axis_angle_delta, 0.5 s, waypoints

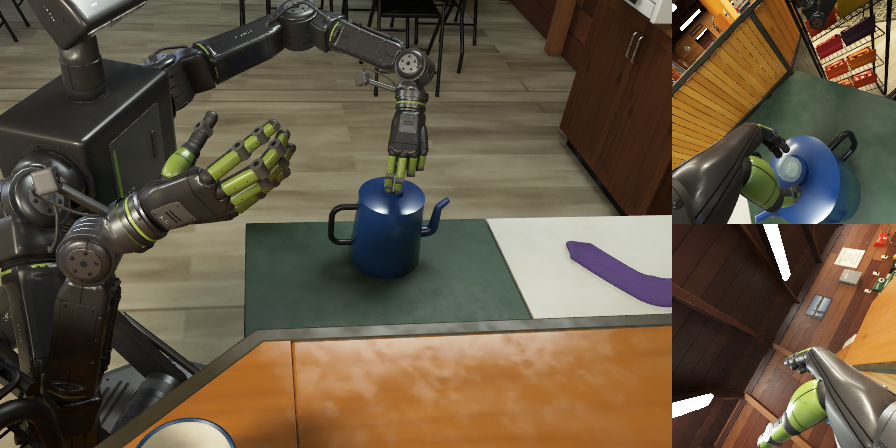R 395 -250 562, 31 82 47, 84 -47 27, 96, tips 15 -12 123, 21 106 124, 4 106 125, -13 107 122, -28 104 102. L 519 245 208, 0 0 -100, -15 99 0, 48, tips 15 -15 124, 23 -79 125, 6 -78 125, -10 -40 65, -21 -39 59. Base. Camera 638 -825 909, -17 77 -61, 97 25 6

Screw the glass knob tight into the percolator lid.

right position: 0.0 0.0 0.0; rotation: 0.73 0.65 -0.21 0.1
left position: 0.0 -0.1 0.1; rotation: -0.02 0.00 1.00 47.6; gripper: 4.8; thumb: 0.0 0.0 0.0; index: 0.0 0.0 0.0; middle: 0.0 0.0 0.0; ring: 0.0 0.0 0.1; little: 0.0 0.0 0.0
base: 0.0 0.0 0.0
